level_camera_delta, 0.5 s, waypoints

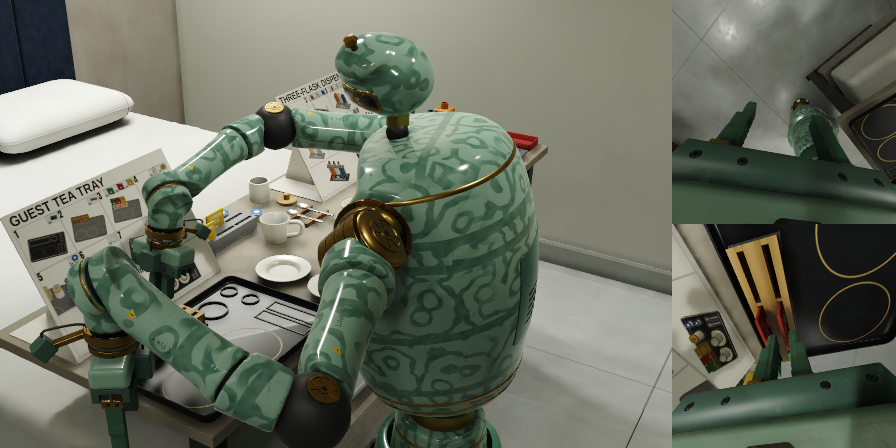R -321 803 1306, -11 98 -16, 85 1 -53, 15. L -273 705 858, 0 100 0, -7 0 100, 70. Base. Camera 903, 0 44 90, 100 0 0

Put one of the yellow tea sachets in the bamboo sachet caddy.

R525466599500500499505 L500500500 B500500500
